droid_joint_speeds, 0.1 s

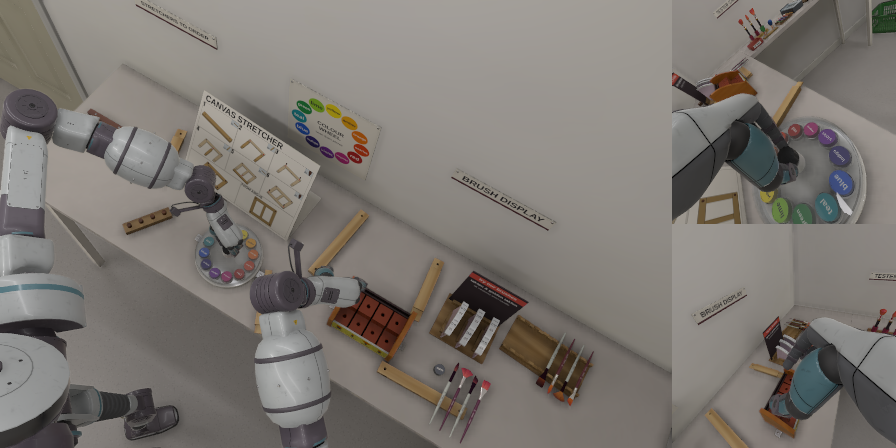R joints 96 19 -71 109 42 -99 123, 706 133 443, 31 48 -82, 82 -57 -2, 30, tips 21 23 153, 21 93 155, 9 54 93. L joints 56 90 -72 115 110 -37 -53, 463 422 79, 0 0 -100, -50 87 0, 14, tips 25 -33 153, 24 -79 155, 9 -55 79. Torso joints 547. Base. Camera 451 -248 1682, 20 38 -90, 96 -27 10

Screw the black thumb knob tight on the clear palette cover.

[0.00, 0.00, 0.00, 0.00, 0.00, 0.00, 0.00, 0.74, 0.000, 0.000, 0.000, 0.000, 0.000, 0.000, 0.000, 0.000, 0.000, 0.00, 0.00, 0.00, 0.00, 0.00, 0.00, 0.00, 1.00, 0.015, 0.085, 0.030, -0.020, -0.095, 0.036, 0.000, 0.000, 0.000, 0.000, 0.000, 0.000, 0.00]
